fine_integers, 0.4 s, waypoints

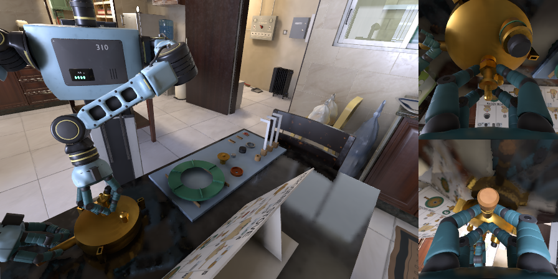R 494 -131 818, -5 78 -63, -88 -33 -34, 14, tips 19 -16 130, 19 14 130, -19 5 131, -19 -5 131. L 476 -15 875, 34 15 -93, -40 91 0, 22, tips 20 19 131, 19 -19 131, -19 -4 130, -19 8 129. Base. Camera 892 77 1302, -78 37 -51, 40 92 5
49429,-13118,81812,-20128,11685,6239,1449,1886,-1622,13002,1857,1447,13002,-1857,513,13075,-1857,-516,13080,47635,-1538,87509,-5718,27044,1045,2178,2003,1885,13073,1857,-1913,13099,-1857,-433,12963,-1857,751,12948,0,0,0

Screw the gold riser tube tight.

49456,-13151,81811,-20138,11697,6238,0,1901,-400,12508,1757,-653,12002,-1857,-1657,11850,-1857,1658,11857,47526,-1346,88178,-8121,26490,1508,3987,1908,2901,13074,1857,-2798,13122,-1857,-2234,13069,-1857,2222,13057,-6,-11,-3
